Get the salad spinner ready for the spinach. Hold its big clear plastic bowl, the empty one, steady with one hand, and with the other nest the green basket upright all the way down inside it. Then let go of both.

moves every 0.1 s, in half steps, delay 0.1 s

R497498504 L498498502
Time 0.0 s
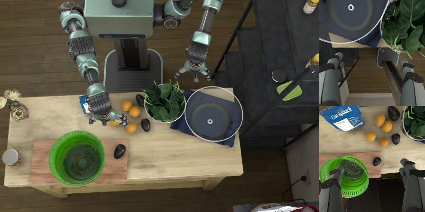C571 R445875360500600500600500499126t500425646i512574647m488574647e419843431 L537892421500600500400500501126t500575645i512426647m488426647e556814496

L498496502
R497492504e500490500 L498490502e498492498
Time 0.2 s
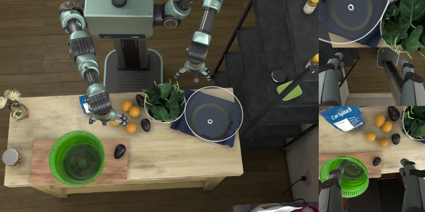C571 R445875360500600500600500499126t500425646i512574647m488574647e419844431 L537892421500600500400500501126t500575645i512426647m488426647e556814496

R497484505e499476504 L499482504e500484498
R497474505e500474502 L499474504e500476498
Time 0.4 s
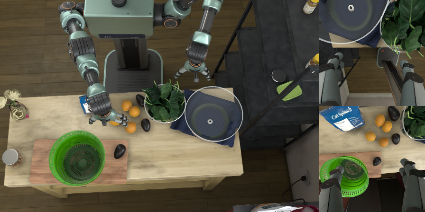C571 R445874360500600500600500499126t500425646i512574647m488574647e419843431 L537891421500600500400500501126t500575645i512426647m488426647e556813496

R497468505e500474498 L497468504e499470496
R497462504e500466498 L498460502e497460495
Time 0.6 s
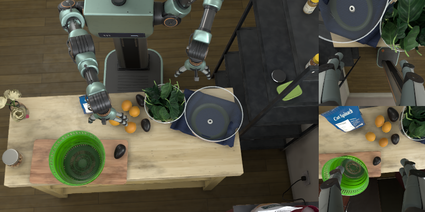C571 R445871360500600500600500499126t500425646i512574647m488574647e419840431 L537888421500600500400500501126t500575645i512426647m488426647e556811496

R497456504e499464496 L498454502e497456495
R497448504e499464494 L498448502e494452499
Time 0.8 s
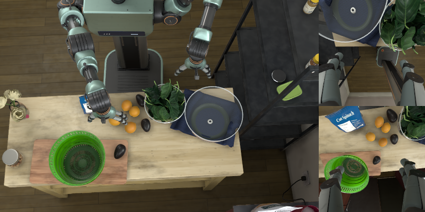C571 R445867360500600500600500499126t500425646i512574647m488574647e419836431 L537884421500600500400500501126t500575645i512426647m488426647e556807496

R497442505e498460498 L497442504e492450500
R497442505e498454500 L497440504e492448500
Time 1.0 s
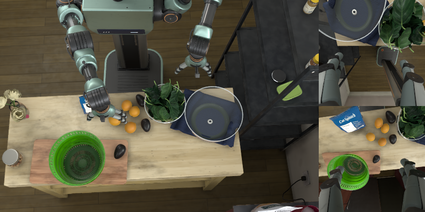C571 R445863360500600500600500499126t500425646i512574647m488574647e419832431 L537880421500600500400500501126t500575645i512426647m488426647e556802496

R497450505e498456498 L497450504e496452497
R497452504e498458498 L500452502e499454496
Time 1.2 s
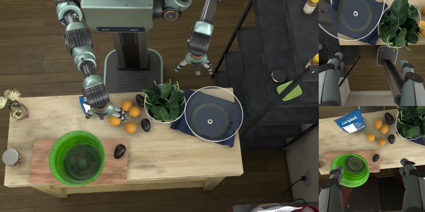C571 R445856360500600499600500499126t500425646i512574647m488574647e419827431 L537873421500600500400500501126t500575645i512426647m488426647e555797497

R498450502e498456498 L500450502e499452496
R498450502e498456498 L498450502e496452497
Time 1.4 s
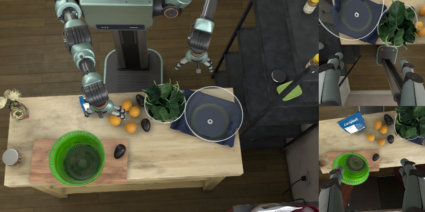C571 R445851360500600499600500499126t500425646i512574647m488574647e419822431 L537868421500600500400500501126t500575645i512426647m488426647e555792497

R497452504e498456498 L497452504e496452497
R495452505e498456498 L497452504e499452496
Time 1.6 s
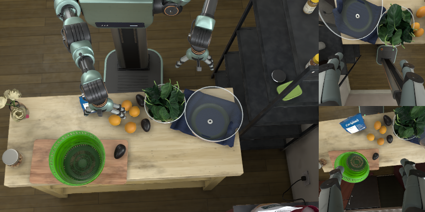C571 R445845360500600499600500499126t500425646i512574647m488574647e419817431 L537863421500600500400500501126t500575645i512426647m488426647e555787497

R497452505e500458498 L497452504e499454496
R497450504e500458498 L498450502e496452497
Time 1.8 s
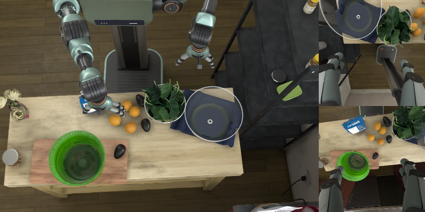C571 R445842360500600499600500499126t500425646i512574647m488574647e419812431 L537859421500600500400500501126t500575645i512426647m488426647e555782497

R497452504e500458498 L498450502e496452497
R497452504e498458498 L498450502e496452497
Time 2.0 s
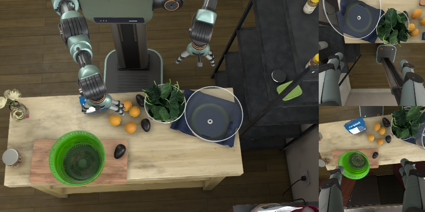C571 R445836360500600499600500499126t500425646i512574647m488574647e419807431 L537853421500600500400500501126t500575645i512426647m488426647e555777497

R497450504e498456498 L497448504e496452497
R497452504e500458498 L497452504e499454496
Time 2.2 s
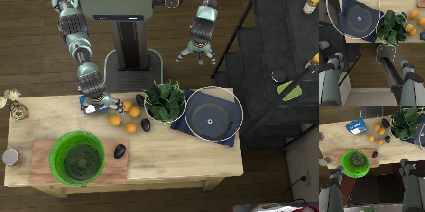C571 R445831360500600499600500499126t500425646i512574647m488574647e419802431 L537848421500600500400500501126t500575645i512426647m488426647e555772497

R497452505e500458498 L497452504e499454496
R497452505e500458498 L497454504e499454496
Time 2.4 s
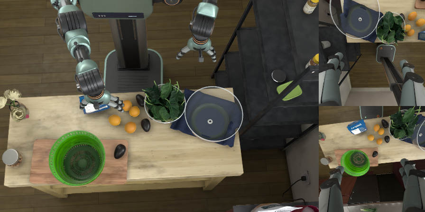C571 R445827360500600499600500499126t500425646i512574647m488574647e419797431 L537844421500600500400500501126t500575645i512426647m488426647e555767497

R497448504e498454500 L500448502e496450497
R497448504e498456498 L499448504e496450497
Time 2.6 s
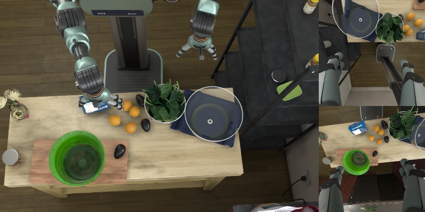C571 R445821360500600499600500499126t500425646i512574647m488574647e419792431 L537838421500600500400500501126t500575645i512426647m488426647e555762497

R495452503e498458498 L497450504e496452497
R495452505e498458498 L497450504e496452497
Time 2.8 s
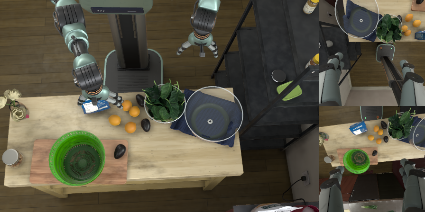C571 R445817360500600499600500499126t500425646i512574647m488574647e419787431 L537834421500600500400500501126t500575645i512426647m488426647e555757497

R497450505e498456498 L498450502e497452495
R497450504e500456498 L498450502e497452495
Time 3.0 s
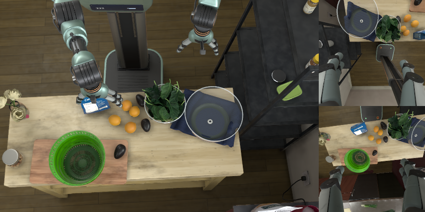C571 R445811360500600499600500499126t500425646i512574647m488574647e419782431 L537828421500600500400500501126t500575645i512426647m488426647e555752497

R497452504e500458498 L497452504e497452495
R497450505e500456498 L497450504e496452497
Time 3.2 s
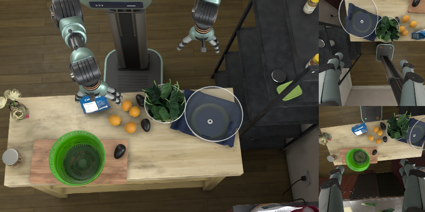C571 R445806360500600499600500499126t500425646i512574647m488574647e419777431 L537823421500600500400500501126t500575645i512426647m488426647e555747497

R497452505e500456498 L497450504e499452496
R497452505e500458498 L497450504e497452495
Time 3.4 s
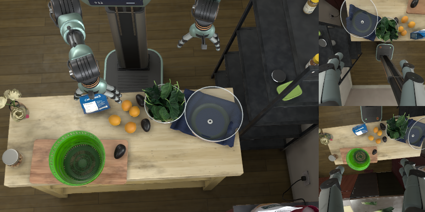C571 R445801360500600499600500499126t500425646i512574647m488574647e419772431 L537818421500600500400500501126t500575645i512426647m488426647e555742497

R497456505e499460496 L497454504e499454496
R497458504e499460496 L497458504e502454492
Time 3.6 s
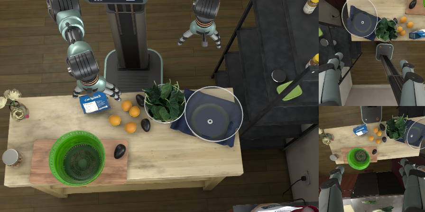C571 R445797360500600500600500499126t500425646i512574647m488574647e419767431 L537814421500600500400500501126t500575645i512426647m488426647e555737497

R495468503e500458500 L497468504e504462493
R495478505e500470502 L498476502e501474494
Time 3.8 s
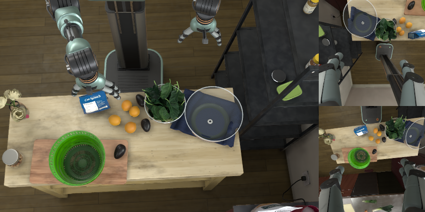C571 R445792360500600500600500499126t500425646i512574647m488574647e419762431 L537809421500600500400500501126t500575645i512426647m488426647e556732497

R497484505e500484500 L498482502e497484495
R497488505 L497488504
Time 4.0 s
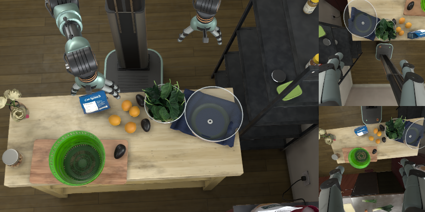C571 R445790360500600500600500499126t500425646i512574647m488574647e419758431 L537808421500600500400500501126t500575645i512426647m488426647e556729496

hold
hold
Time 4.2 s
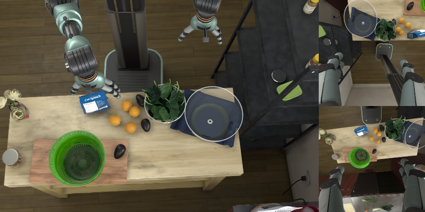C571 R446789360500600500600500499126t500425646i512574647m488574647e419758431 L537807421500600500400500501126t500575645i512426647m488426647e556728496

hold
R499516477493500486500t500506500i500494500m500494500 L499506506506494501500t500494500i500506500m500506500
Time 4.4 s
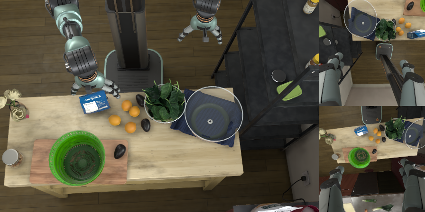C571 R446789360500600500600500499126t500425646i512574647m488574647e419758430 L537807421500600500400500501126t500575645i512426647m488426647e556728496

R500532449487500475500t500512500i500488500m500488500e479554463 L498518508512488502500t500488500i500512500m500512500
R497534446489502475500t500511500i500489500m500489500e476584456 L498528508517482506500t500488500i500512500m500512500
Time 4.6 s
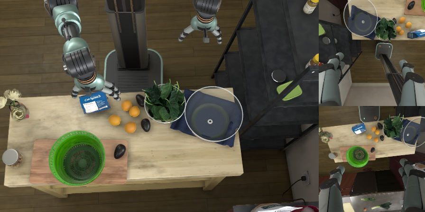C571 R446790358503600498600497499126t500427646i512572647m488572647e418758430 L537807421499600502400499499126t500574646i512428647m488428647e556728495

R495532456490502480500t500509499i500490499m500490499e482586460 L498534508521478506500t500490500i500511500m500511500
R493528466489502482500t500507500i500489500m500489500 L500538510525476507500t500493500i500511500m500511500
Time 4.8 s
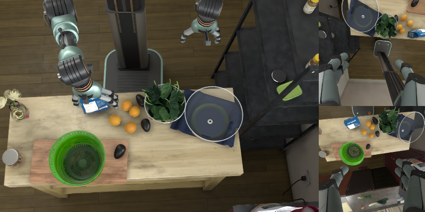C571 R446795351514599493599486499108t500437646i512562647m488562647e416767425 L537811422496599509400497491108t500563646i512438647m488438647e557729492

R490534469490504480500t500506500i500489500m500489500 L501540516527474508500t500495500i500511500m500511500
R482542470492506478500t500506500i500488500m500488500 L500540518527472506500t500495500i500511500m500511500
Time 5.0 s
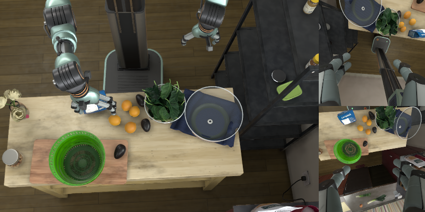C571 R446797347519598490598481499100t500440646i512557647m488557647e414775422 L537814423494599516401496484100t500560646i512443647m488443647e560731488

R473550470492506478500t500507500i500489500m500489500 L500538518527472506500t500494500i500511500m500511500
R467558471494508478500t500507500i500489500m500489500 L499538516527472506500t500492500i500511500m500511500
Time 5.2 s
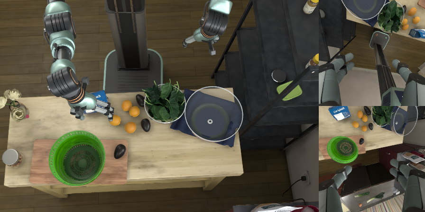C571 R445802343526596487596474498090t500444646i512550647m488550647e412783420 L537819424489596525404496474090t500557646i512450647m488450647e562734483

R463562470494510478500t500508500i500488500m500488500 L497538514527472506500t500492500i500511500m500511500
R463562472496510479500t500509500i500488500m500488500 L499538514528472504500t500491500i500512500m500512500
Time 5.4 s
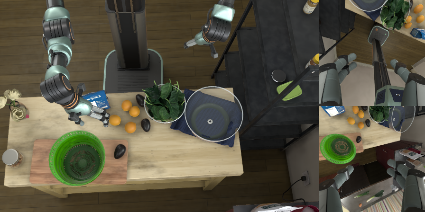C571 R442808340533593484594466496079t500448646i512544647m488544647e409791418 L537823426484593533407496464079t500553646i512456647m488456647e564737479

R464562478496508481500t500509500i500488500m500488500 L501536516528472504500t500491500i500512500m500512500
R462560484497510483500t500509500i500489500m500489500 L501534516527472506500t500491500i500512500m500512500
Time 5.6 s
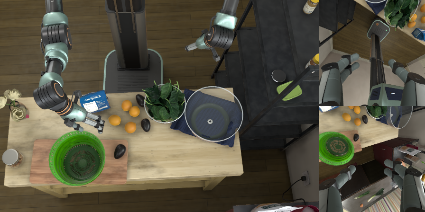C571 R438816335541589481590457493063t500454646i512535647m488535647e405799417 L537828428477588542412500452064t500546646i512465647m488465647e566740474

R462562488497510485500t500509500i500495500m500495500 L500534518527472506500t500491500i500506500m500506500
R461560492499510485500t500512500i500495500m500495500 L499534516525472505500t500489500i500505500m500505500
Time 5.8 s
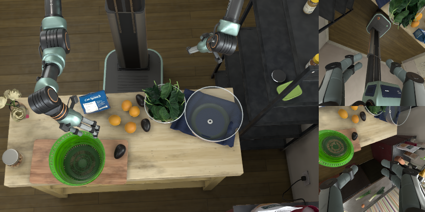C571 R435821334544587479588453491055t500458646i512530647m488530647e402805418 L537831429472584547416503445055t500542646i512470647m488470647e569744471

R458562494499510485500t500512500 L499534516528470504500t500488500
R456562495499512485500t500503499i500495499m500495499 L499532516528470504500t500497499i500504499m500504499
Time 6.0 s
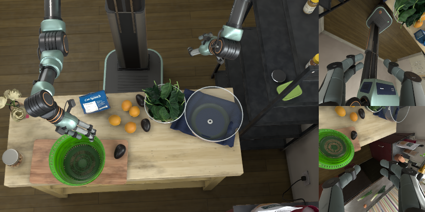C571 R432827332548585477585449488046t500464646i512527647m488527647e399812418 L537835430466579551422507438046t500536646i512473647m488473647e571748469

R456562497498512487500t500511496i500490497m500490497 L499530516526472503500t500489496i500510497m500510497
R455562501498512489500t500504499i500498499m500498499 L499530516525472505500t500496499i500502499m500502499
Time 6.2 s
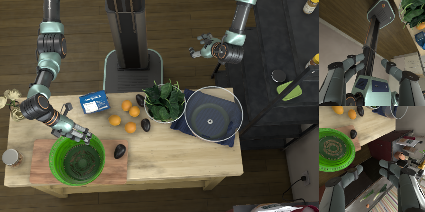C571 R428834331551582475582444485038t500470646i512525647m488525647e396818420 L537838432459573555429512430038t500530646i512475647m488475647e573753466

R456560503498510489500t500511498i500495499m500495499 L501530516527472506500t500488498i500506499m500506499
R456560507500510490500t500498501i500504501m500504501 L501528516527472506500t500501502i500495502m500495502
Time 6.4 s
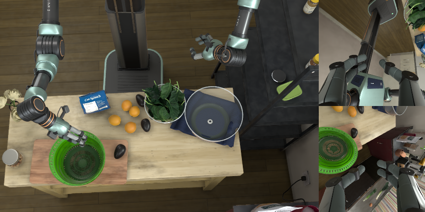C571 R422842331554580472578441481028t500475644i512520645m488520645e392824422 L537842433450565557438519424029t500525644i512480645m488480645e576757465

R453562509500512490500t500497501i500505501m500505501 L501528516527472506500i500495501m500495501
R455560511500512490500 L501528516525472505500i500495501m500495501
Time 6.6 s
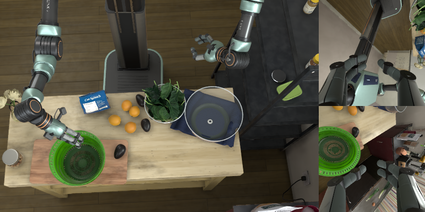C571 R418849331555578470575438478027t500477644i512521646m488521646e389829424 L537845435442558558446526420027t500523645i512479646m488479646e578762464

R454558513500512490500t500498501i500503501m500503501 L501526516525472505500
R451558519500512492500 L503526517527472506500
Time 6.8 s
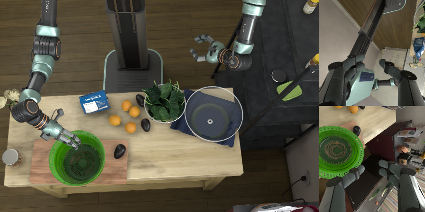C571 R413855332557576467572435475033t500474645i512524646m488524646e386834427 L537848436436551557453533418033t500526646i512476647m488476647e580766464

R453556521500512492500 L503526517527472506500
R455556521499510494500 L505526517527472506500
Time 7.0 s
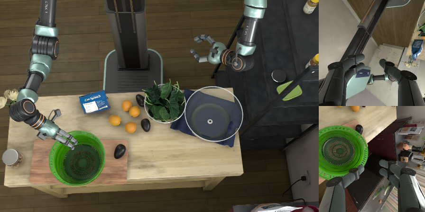C571 R408861334557574465569433472035t500473645i512525647m488525647e382839430 L538851437429544555461540417034t500526646i512475647m488475647e582771465

R452556523499510494500 L505526517527472506500
R454554527499512494500 L507526518527472506500
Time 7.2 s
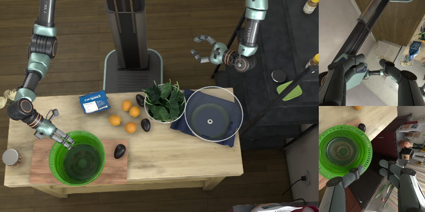C571 R404867335558572463566431469035t500473645i512525647m488525647e379843434 L538854439422537551469548418034t500526646i512475647m488475647e584775466

R453554529499512494500 L506526520527472506500
R455550530501510494500 L506526520527472506500
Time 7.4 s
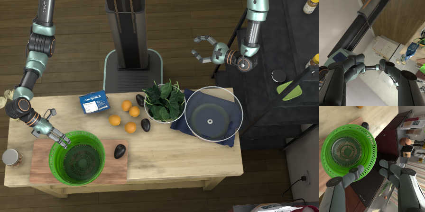C571 R400872337558571460564430467035t500473645i512525647m488525647e375847438 L539856440418532548474554420034t500526646i512475647m488475647e585779467

R455546530501510494500 L508526522527472506500
R459542528501510494500 L507528524528474504500
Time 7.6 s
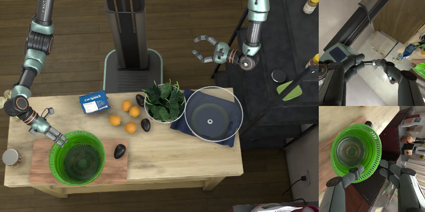C571 R396877340558570458561429465035t500473645i512525647m488525647e372851442 L539859441413525542481561423034t500526646i512475647m488475647e586783469

R464538525501510496500 L509528524528474504500
R467534524501508496500 L509528526530474504500
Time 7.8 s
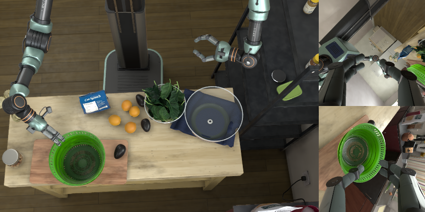C571 R391882343558569457558428462035t500473645i512525647m488525647e369853446 L540862443409520535487568428034t500526646i512475647m488475647e588787471

R471528523501506496500 L510526529529474506500
R473524521500506498500 L510528533530472504500
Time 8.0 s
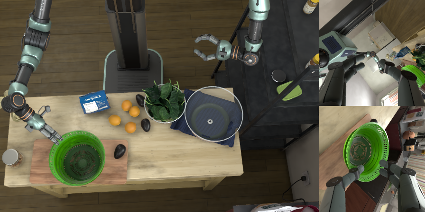C571 R387886345557568455555427460035t500473645i512525647m488525647e367855450 L542866446404513526493577437034t500526646i512475647m488475647e589790473

R478520518502506498500 L510528533528474504500
R482516517 L513528535528472502500
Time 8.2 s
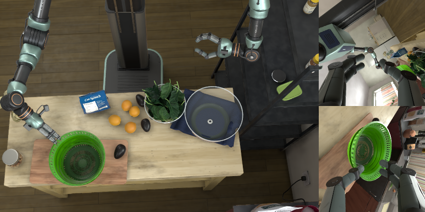C571 R385889347557568454554427458035t500473645i512525647m488525647e365856452 L543869449402509518498584445034t500526646i512475647m488475647e590793476

R485512513500504498500 L518528534528474502500
R490506508 L519528535526472501500
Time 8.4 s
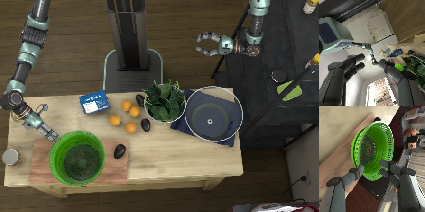C571 R383891348556568454553427457035t500473645i512525647m488525647e364857454 L545872452401507509502589454034t500526646i512475647m488475647e591797481

R495502505 L524528531524470501500e505540585
L533532519521468498500e500556612
